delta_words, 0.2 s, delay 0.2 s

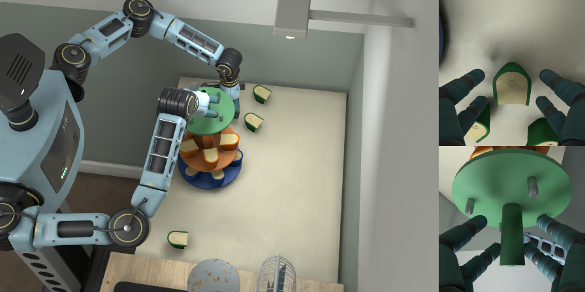R -92 1193 915, 20 78 59, -95 0 33, 55, tips 19 -36 131, 19 36 131, -19 20 129, -19 -19 129. L -20 1488 1123, 0 100 0, -6 0 100, 61, tips 19 39 131, 19 -39 131, -19 -39 131, -19 39 131. Base. Camera 1537, -3 84 54, 100 4 0

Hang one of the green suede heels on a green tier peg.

R right 2 down 80 near 1 ccw 9 open 1t500500500i500500500m500485494r500515494 L left 1 down 10 tipaway 0 open 1t500500500i500500500m500500500r500500500 B500500500
